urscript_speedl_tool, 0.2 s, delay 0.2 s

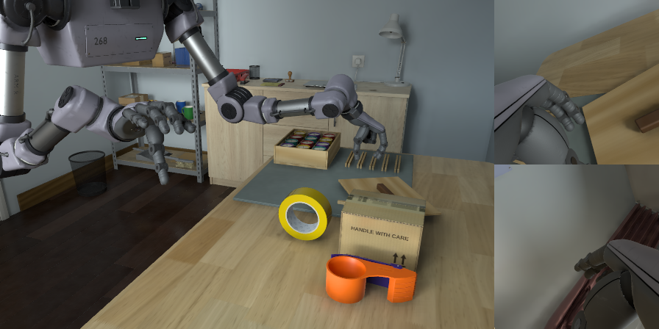R -121 200 599, 49 53 -69, 40 -84 -36, 96, tips 15 -12 123, 26 105 124, 5 106 125, -16 106 122, -40 102 103. L 358 389 1122, -1 100 0, -98 0 -22, 50, tips 15 -10 125, 23 -74 126, 5 -75 125, -11 -40 66, -27 -38 59. Base. Camera 496, -1 35 94, 100 2 0

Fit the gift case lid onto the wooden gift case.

speedl(in_tool([0.000, 0.000, 0.000, 0.00, 0.00, 0.00]), a=5) # right
rq_move(0) # right
set_thumb([0.000, 0.000, 0.000]) # right
set_index([0.000, 0.000, 0.000]) # right
set_middle([0.000, 0.000, 0.000]) # right
set_ring([0.000, 0.000, 0.000]) # right
set_little([0.000, 0.000, 0.000]) # right
speedl(in_tool([0.184, -0.021, 0.071, 0.01, 0.00, 0.22]), a=5) # left
rq_move(176) # left
set_thumb([0.000, -0.014, 0.000]) # left
set_index([0.000, 0.015, -0.002]) # left
set_middle([0.000, 0.009, 0.000]) # left
set_ring([0.000, 0.000, 0.000]) # left
set_little([0.000, 0.000, 0.000]) # left
set_base([0.000, 0.000, 0.00])
